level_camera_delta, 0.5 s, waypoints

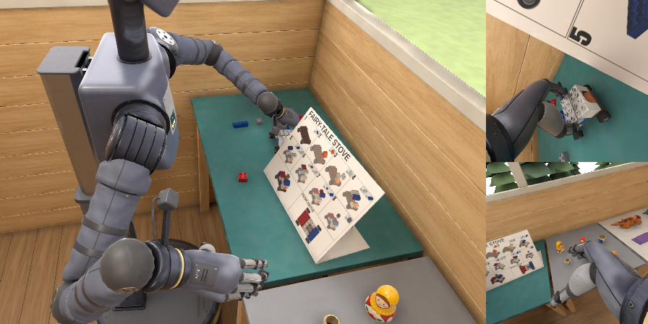R 11 580 383, 24 71 66, 94 0 -35, 96, tips 15 -12 123, 21 106 124, 4 106 125, -13 107 122, -28 104 102. L 215 868 1151, -5 92 38, -99 0 -14, 57, tips 15 -11 124, 23 -83 125, 6 -83 125, -10 -43 56, -22 -42 50. Base. Camera 1723, 3 67 74, 100 -5 0

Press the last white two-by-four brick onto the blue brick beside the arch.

R501500500t500500500 L500504501500500500485t503462490i499518498m500520495r500501500l501501501 B500500500
